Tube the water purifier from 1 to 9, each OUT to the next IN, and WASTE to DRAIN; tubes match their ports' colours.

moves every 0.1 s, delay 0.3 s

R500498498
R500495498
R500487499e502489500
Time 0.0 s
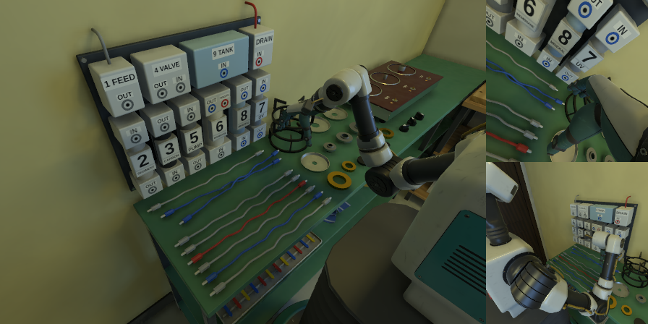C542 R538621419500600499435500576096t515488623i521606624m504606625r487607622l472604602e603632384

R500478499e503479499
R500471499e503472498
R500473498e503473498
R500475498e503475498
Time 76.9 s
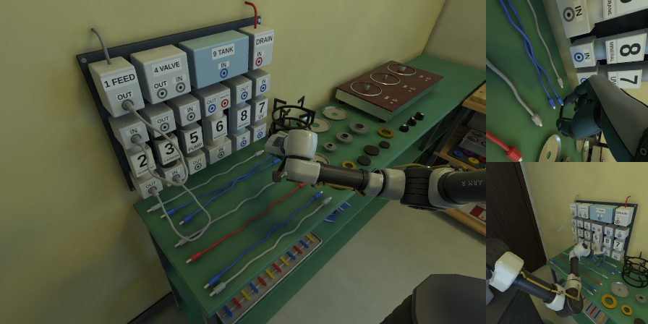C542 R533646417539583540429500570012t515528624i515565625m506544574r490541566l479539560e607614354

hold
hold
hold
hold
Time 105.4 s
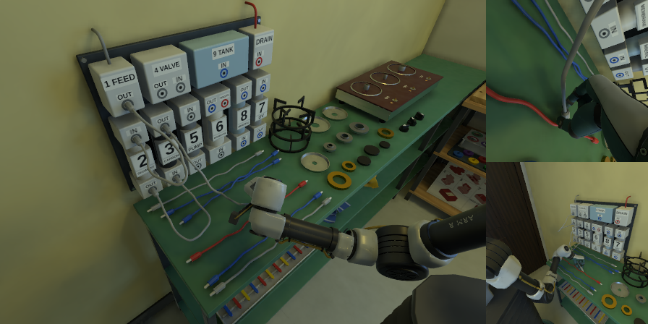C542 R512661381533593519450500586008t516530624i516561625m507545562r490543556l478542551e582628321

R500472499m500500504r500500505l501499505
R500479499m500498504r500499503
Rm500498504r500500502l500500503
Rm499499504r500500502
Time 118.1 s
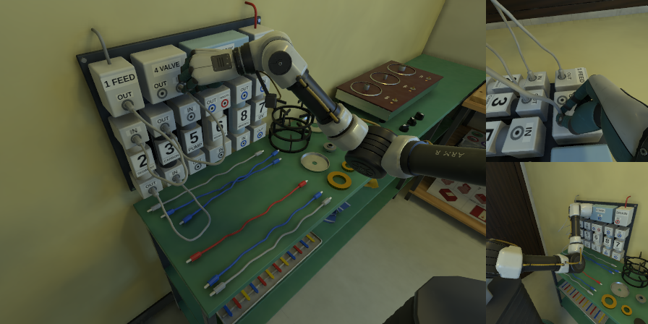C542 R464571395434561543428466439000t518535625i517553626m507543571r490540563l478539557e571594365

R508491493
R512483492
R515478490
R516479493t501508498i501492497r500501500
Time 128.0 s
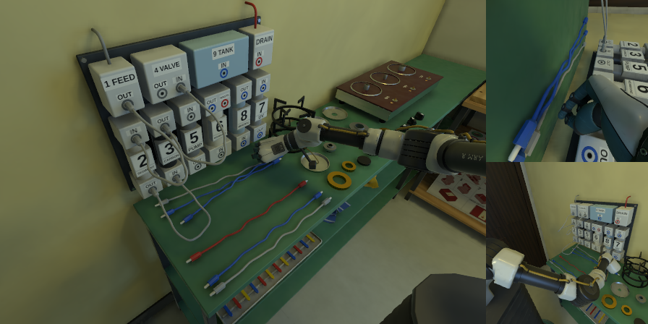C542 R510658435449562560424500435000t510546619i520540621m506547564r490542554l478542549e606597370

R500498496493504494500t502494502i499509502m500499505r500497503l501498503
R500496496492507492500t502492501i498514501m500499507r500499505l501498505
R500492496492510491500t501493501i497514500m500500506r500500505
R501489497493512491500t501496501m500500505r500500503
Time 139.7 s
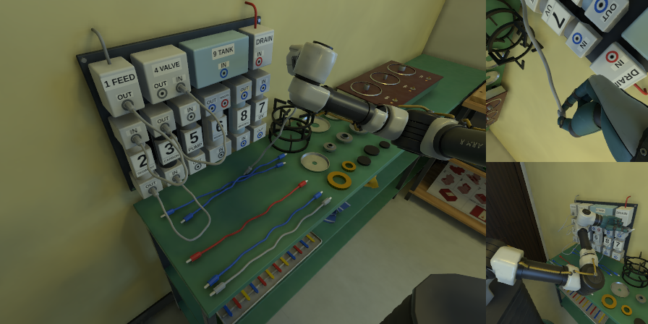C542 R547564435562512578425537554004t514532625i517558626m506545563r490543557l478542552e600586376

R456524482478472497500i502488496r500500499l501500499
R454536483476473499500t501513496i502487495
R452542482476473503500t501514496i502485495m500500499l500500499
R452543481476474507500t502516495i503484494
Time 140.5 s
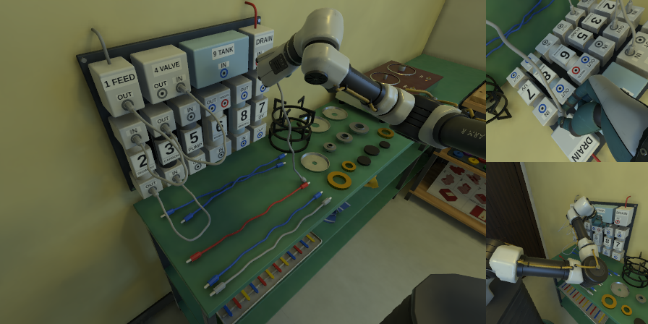C542 R515577421502551586414545475004t513532625i517557626m506545563r490543556l478542551e600580379

R455521465476490529500
R458517461477492530500
R462512460480494529500
R465508466483495527500
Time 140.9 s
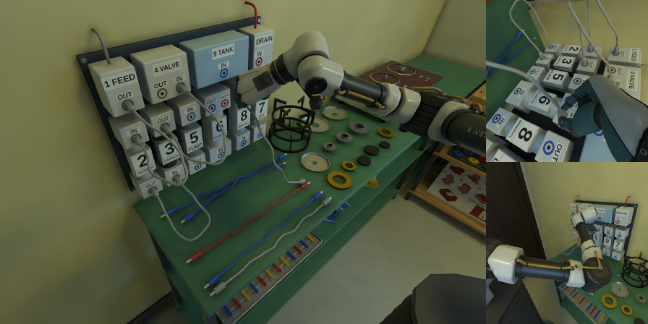C542 R493591406461571558417499445004t512532625i516557626m506545563r490543556l478542551e605580379

R467504480486497522500
R469501495490498516500
R476499507t505518495
R484499511
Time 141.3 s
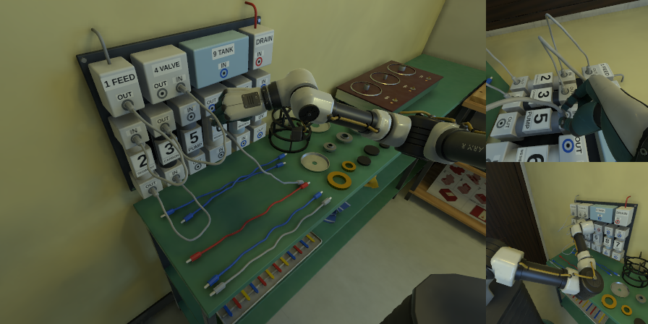C542 R478594392433564537429457445003t511533625i516556626m506545563r490543556l478542551e601594372

R493498507
R499498501500500500500t505517495
Rt504513496i502488496
Rt504510497i501491497m500500501
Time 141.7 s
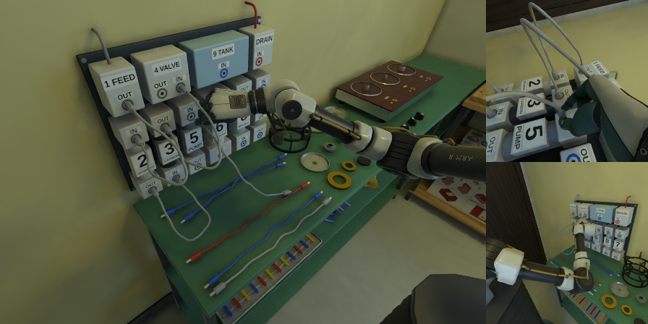C542 R470595395428561534432450446003t512533625i516557626m506545563r490543556l478542551e592599368

Rr500500501l501500501
Rm500499502
R500499499
hold
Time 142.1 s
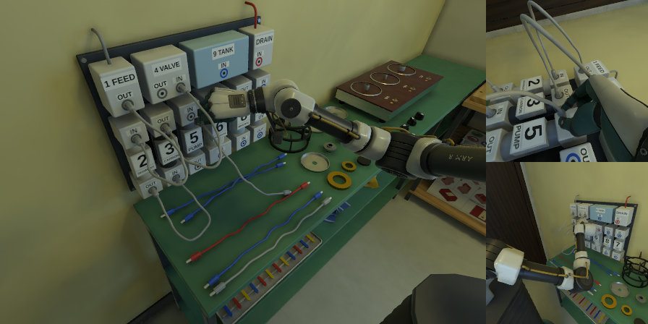C542 R470594395428561534432450446004t512532625i516557626m506545563r490543556l478542551e592599368

R500499498
R500498498
hold
hold
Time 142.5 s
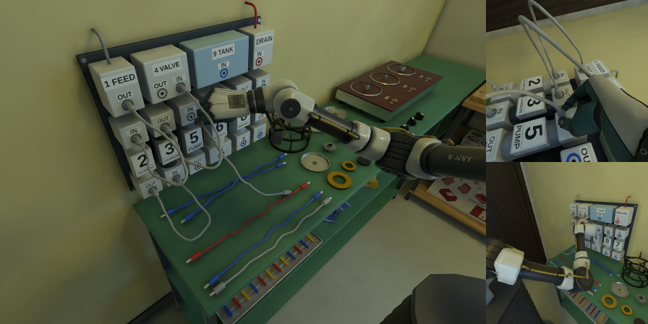C542 R470595396428561534432450446004t513532625i516557626m506544565r490543557l478542552e592599368

hold
hold
R499498501498499498500
R497497504496498497500
R496496504496498497500
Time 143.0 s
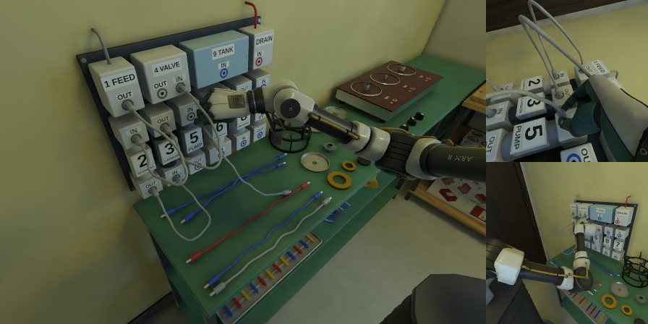C542 R470595395428561534432450446004t513532625i516557626m506544565r490543557l478542552e592599368

R496497503
R496498503
R497498504
hold
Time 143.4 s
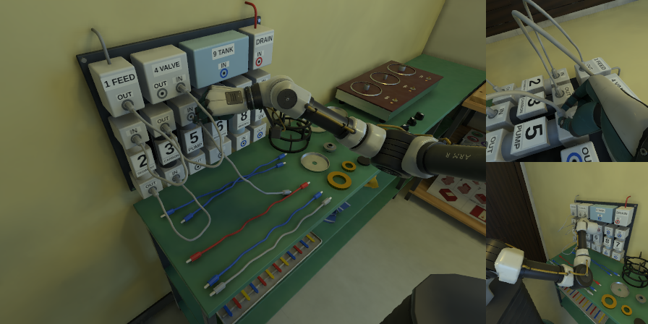C542 R468594397430565530432450446004t513532625i516557626m506544565r490543557l478542552e588598368

R500498500
R500498499
hold
hold
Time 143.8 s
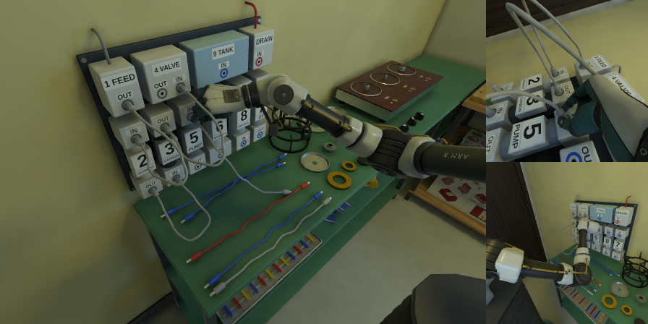C542 R467595399430565530432450447003t514532625i516556626m506544565r490543557l478542552e587597368

hold
R499497502t502513497i502488496r500499501l500499501
R497497504t502520494i503482493
R496497505t503525491i505477490r499500500
R496499504r500501499l500501499
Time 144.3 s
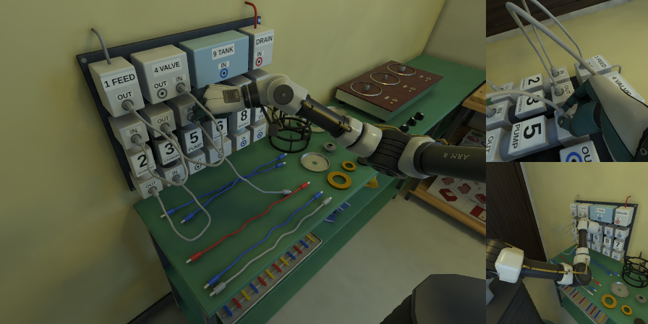C542 R467595399430565530432450447003t514532625i516556626m506544565r490543557l478542552e586598368

Rt500501501i500501501m500499510r500498508l501498507
Ri500500501
Rt500502501
Rt501504499i500497499m500501502
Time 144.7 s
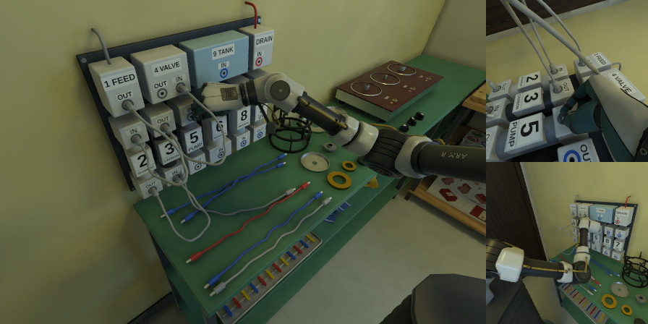C542 R465594401430565530432450447000t515540623i517549624m506544565r490543558l478541552e583597367

R502497498t501502499i500499499
R503496498t501496499i499506500
R506491498t501490500i499512500
R511485498t500489500i498513500
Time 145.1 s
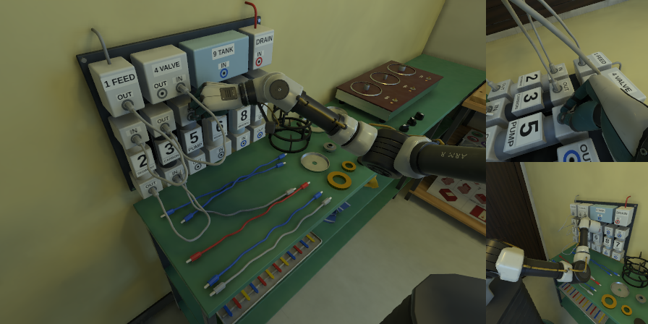C542 R466594401430565530432450447000t514540625i517551625m506543574r490540566l479539560e584597367

R514480498i499509500
R515480498
R517484499500502497500
R521489502499505494500
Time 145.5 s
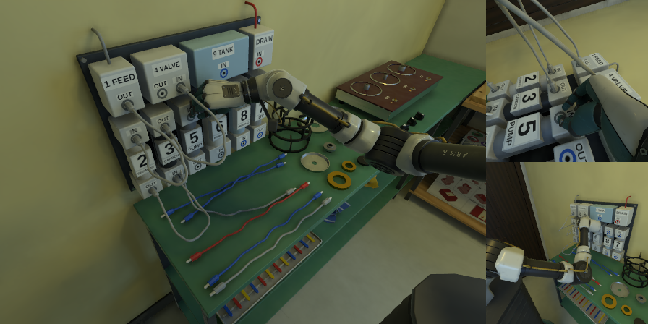C542 R468592401430565530432450447006t515532624i516561625m507544574r490540566l479539560e586595369

R523503504498510489500
R522519505498515485500
R521530504498520484500
R522535504498524485500
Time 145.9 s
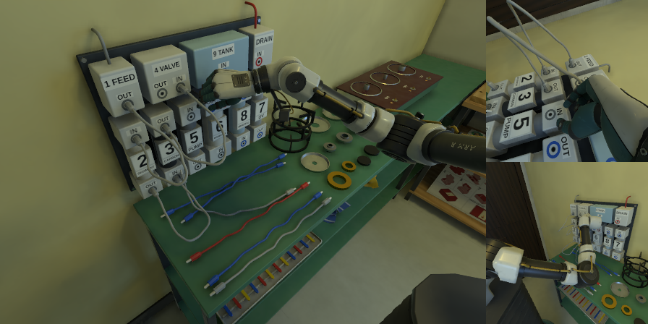C542 R475586402433567532428453449011t515528624i515565625m507544574r490540566l479539560e594590374

R526538501497527486500
R530540497497529487500
R534541493497531488500
R538541490497532489500
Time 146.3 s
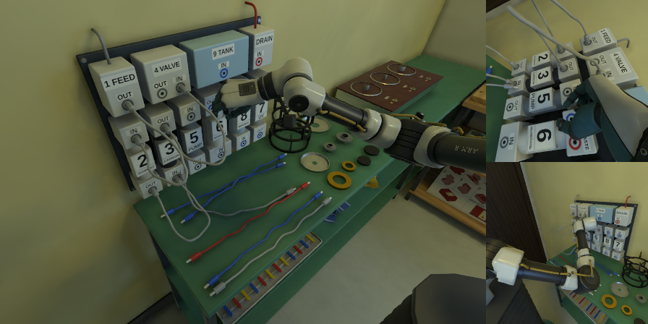C542 R485597405458580544410469471012t515528624i515565625m507544574r490540566l479539560e598594372

R540540489497533491500
R542538489497534491500
R543536490498534492500
R544535490498534492500
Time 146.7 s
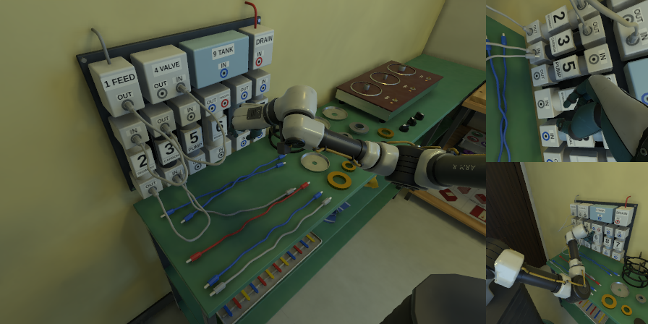C542 R501616403496587550403485518012t515528624i515565625m507544574r490540566l479539560e598610359

R543536488499534492500
R541537487500533492500
R534538487501527493500
R525539489502519494500
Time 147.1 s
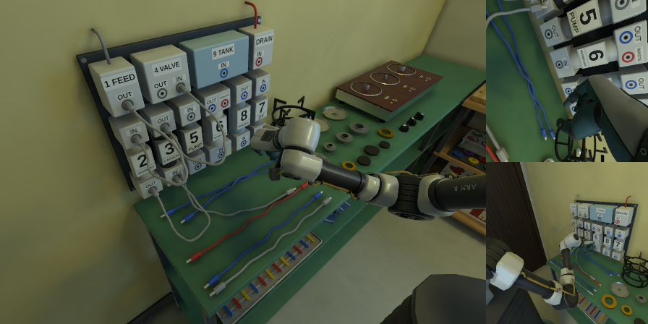C542 R520631400527587541421496561012t515528624i515565625m507544574r490540566l479539560e598620346

R515537492501511496500
R507531496
R502519499
R501508499
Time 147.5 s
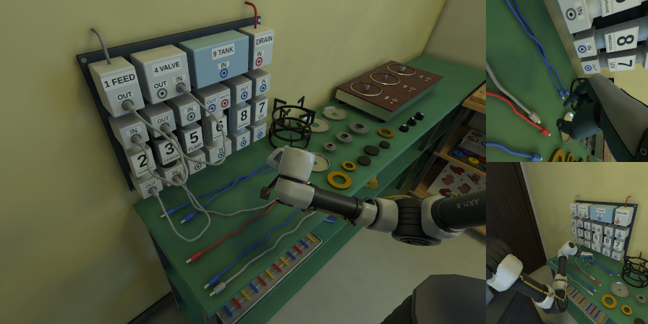C542 R534647396546583530446500584012t515528624i515565625m507544574r490540566l479539560e598626335

hold
hold
hold
R499501499503499496500
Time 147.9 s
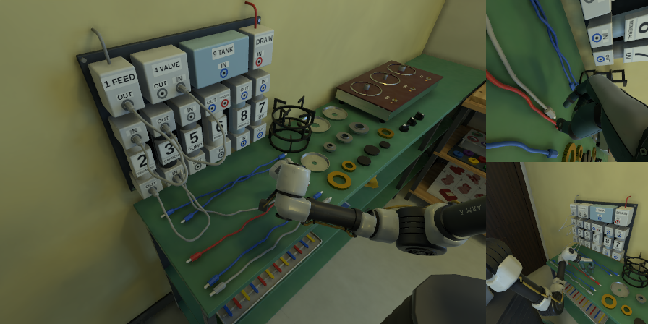C542 R535654395548583529448500585012t515528624i515565625m507544574r490540566l479539560e599627334

R498505499506498491500
R498508499507498488500
R498508499508498487500
R498508499508498488500
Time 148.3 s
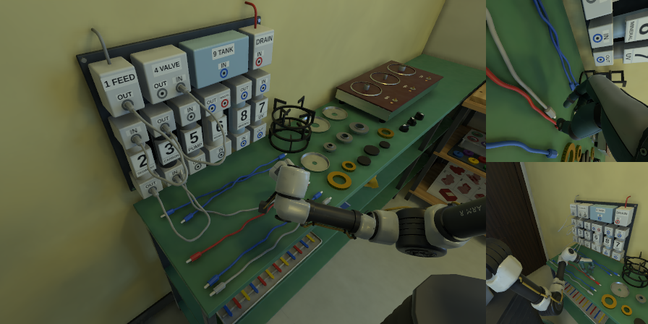C542 R535655395550580532447500585012t515528624i515565625m507544574r490540566l479539560e598627333

R498508499507497489500
R500509500505498492500
R501510501503499495500
R499507503
